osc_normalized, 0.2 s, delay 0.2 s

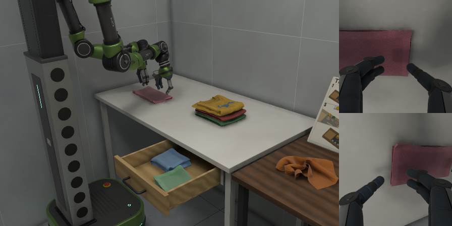R 481 -81 863, 7 32 -94, -8 94 32, 43, tips 0 -31 146, 12 29 147, -12 29 147. L 499 161 850, 4 -3 -100, 15 99 -2, 43, tips 0 30 146, 12 -29 147, -12 -29 147. Base. Camera -599 -1566 1479, 55 74 -38, 79 -61 -5

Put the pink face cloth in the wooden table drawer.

[0.000, 0.000, 0.000, 0.000, 0.000, 0.000, 0.31, 0.000, 0.000, 0.000, 0.000, 0.000, 0.000, 0.000, 0.000, 0.000, -0.001, 0.002, 0.002, 0.000, 0.000, 0.000, 0.31, 0.000, 0.000, 0.000, 0.000, 0.000, 0.000, 0.000, 0.000, 0.000, 0.000, 0.000, 0.000]
